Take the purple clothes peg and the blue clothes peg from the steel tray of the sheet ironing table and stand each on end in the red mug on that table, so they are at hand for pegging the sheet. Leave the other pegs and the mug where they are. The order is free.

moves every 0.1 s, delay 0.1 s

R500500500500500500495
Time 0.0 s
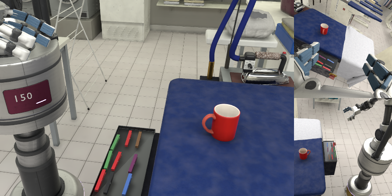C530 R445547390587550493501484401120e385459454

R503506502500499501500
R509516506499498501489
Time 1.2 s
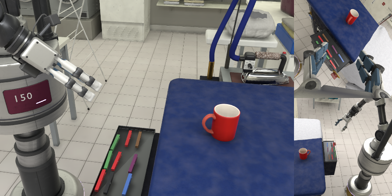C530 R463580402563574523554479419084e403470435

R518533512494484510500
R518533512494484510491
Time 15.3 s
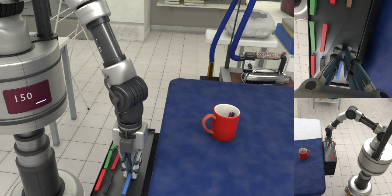C530 R489645402501600505597500477011e450515429

hold
R500502500500500500500
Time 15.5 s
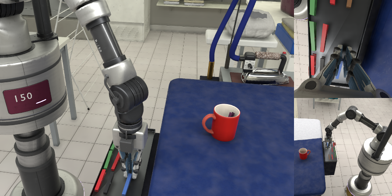C530 R489645402501600505597500477011e450515429

hold
hold
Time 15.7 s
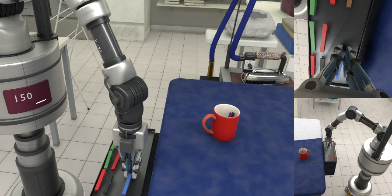C530 R489645402501600505597500477010e450515429

hold
R500494500
R500485500500499500500
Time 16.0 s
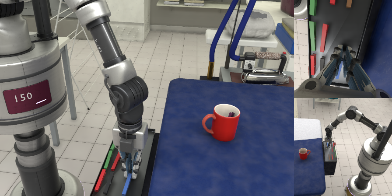C530 R489645402501600505597500477010e450515429

R500470500499494500500
R500461501499487501500
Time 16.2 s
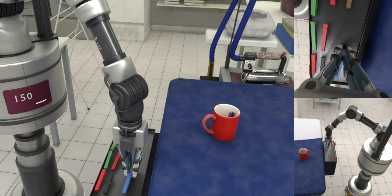C530 R489641402501600505598500478010e448510430

R503461502498479502500
R504468503497473502500
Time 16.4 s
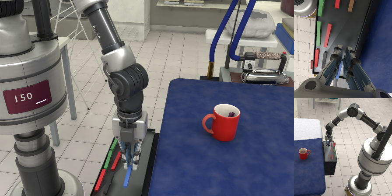C530 R489635402501600504599500485010e447507432

R505474504496470503500
R506476505496469503500
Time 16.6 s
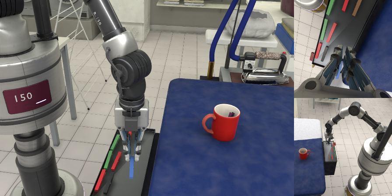C530 R490627403498600501600501509010e447500436

R508477506496469503500
R509478507497469503500
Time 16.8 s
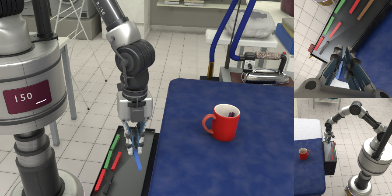C530 R491622404496600498595504531010e447498439

R511479508496469504500
R513481509496469504500
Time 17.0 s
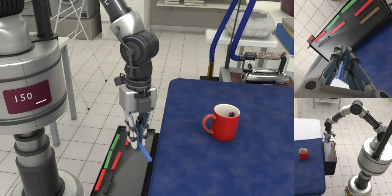C530 R493617406495600494586507551010e447495442

R514482510496470504500
R515484511496470505500
